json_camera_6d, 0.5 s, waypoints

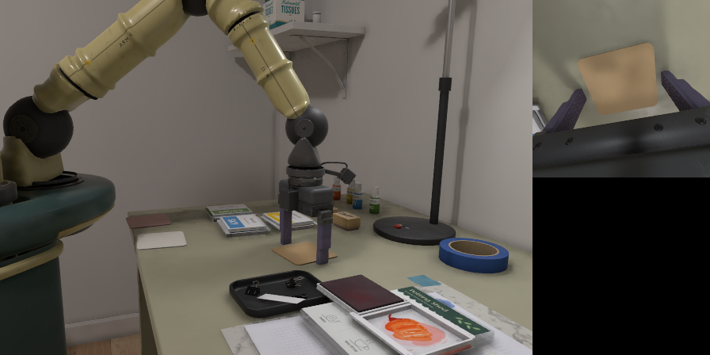R 69 130 800, -1 98 18, 50 16 -85, 108. Camera 285, 1 -98 -18
{"arm": {"position": [0.069, 0.130, 0.800], "rotation": [0.868, -0.075, 0.491, 0.497, 0.160, -0.853], "gripper": 0.108}}

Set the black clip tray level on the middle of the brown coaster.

{"arm": {"position": [0.053, 0.093, 0.761], "rotation": [0.882, -0.071, 0.466, 0.471, 0.162, -0.867], "gripper": 0.077}}
